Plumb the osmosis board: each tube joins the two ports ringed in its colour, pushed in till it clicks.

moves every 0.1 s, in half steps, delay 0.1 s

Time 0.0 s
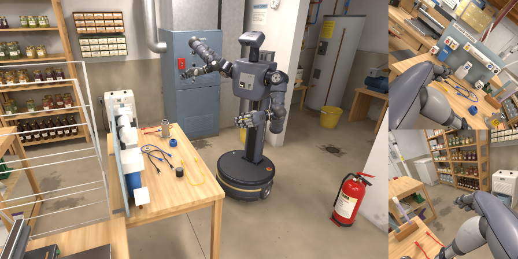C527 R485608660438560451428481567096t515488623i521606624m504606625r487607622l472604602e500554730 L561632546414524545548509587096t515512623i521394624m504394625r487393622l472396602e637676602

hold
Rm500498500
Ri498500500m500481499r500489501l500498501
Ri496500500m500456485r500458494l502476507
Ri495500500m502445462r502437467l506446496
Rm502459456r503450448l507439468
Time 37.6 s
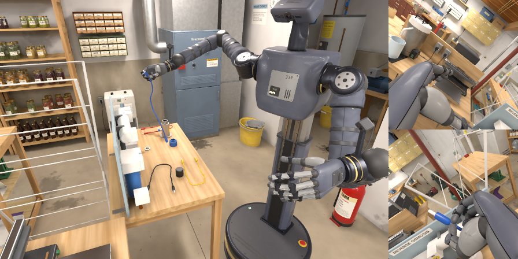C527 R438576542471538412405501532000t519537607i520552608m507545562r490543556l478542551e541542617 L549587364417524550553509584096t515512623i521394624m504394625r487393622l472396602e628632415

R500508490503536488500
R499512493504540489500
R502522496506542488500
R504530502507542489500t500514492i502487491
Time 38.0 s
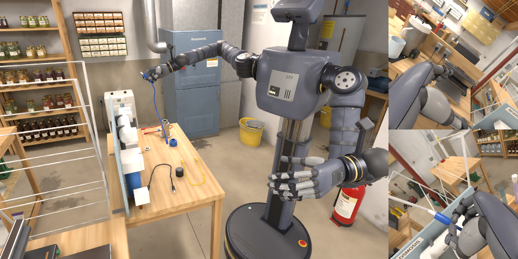C527 R437578541451543424418508557000t519537607i520552608m507545562r490543556l478542551e538553618 L549587364417524550553509584096t515512623i521394624m504394625r487393622l472396602e628631415

R506542508510538487500t501516491i503485489
R507552512513536485500t501518489i503483487
R507562515515534483500t502520487i504481485
R504568518518530484500t502522485i505480483
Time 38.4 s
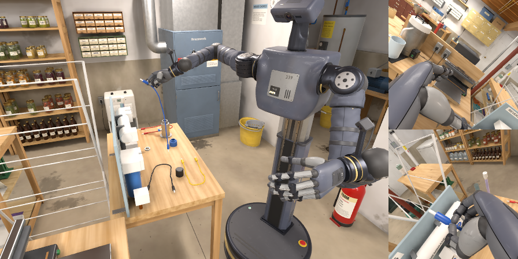C527 R438588543437554443438510578000t518537606i519552608m507545562r490543556l478542551e528554615 L549587364417524550553509584096t515512623i521394624m504394625r487393622l472396602e628632415

R502578519520526480500t503523484i505479482
R502588519522522476500
R500598520526514472500t502520486i504480484
R496602518528508468500t502518488i504482486
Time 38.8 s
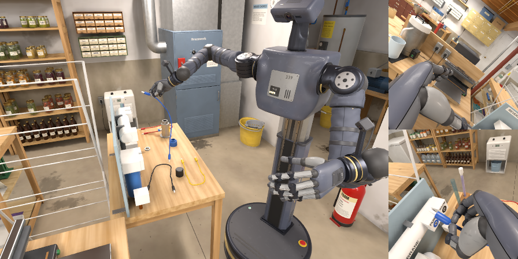C527 R439607548439571464455506589000t518537606i519552608m507545562r490543556l478542551e518556609 L549587364417524550553509584096t515512623i521394624m504394625r487393622l472396602e628632415

R487594513524504469500t501515491i503485490m500500499r499501499l500500499
R477580506519500470500t501514491i503486490
R468560497514498476500t501517490i503484488
R467542493510498484500t502519488i504482486m500500501l501500500
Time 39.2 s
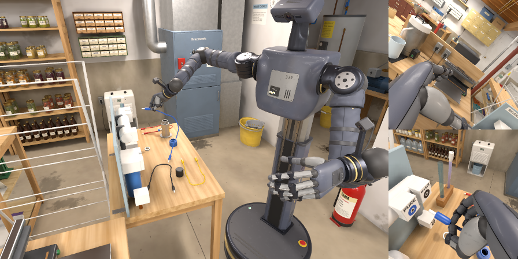C527 R435627551457588479457501590000t518537607i519552608m507545562r489544555l477542550e507560601 L549587364417524550553509584096t515512623i521394624m504394625r487393622l472396602e628632415

R474524493505500491500t502521486i505480484r500499500
R486512495503500495500t502520487i504481485
R495504497t501516490i503484489m500501499r500500499
Rt501511493i503488492
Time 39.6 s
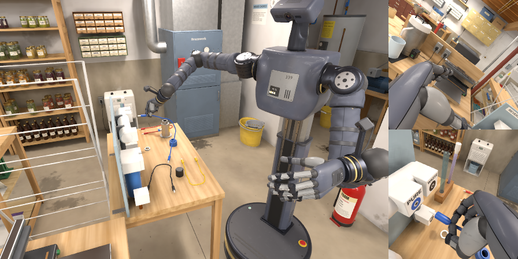C527 R431633550463591482457500590000t518537606i519552608m507545563r490543555l478542550e504563597 L549587364417524550553509584096t515512623i521394624m504394625r487393622l472396602e628632415

R500498500t500511494r500501500
hold
Rm500499501
hold
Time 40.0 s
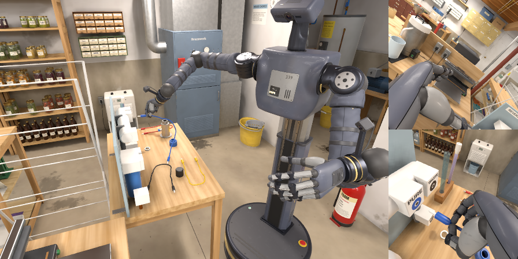C527 R431632550463591482457500590000t518537607i519552608m507546561r490544555l478542550e504563597 L549587364417524550553509584096t515512623i521394624m504394625r487393622l472396602e628632415

Rr500499500
hold
hold
R494500499500498500500
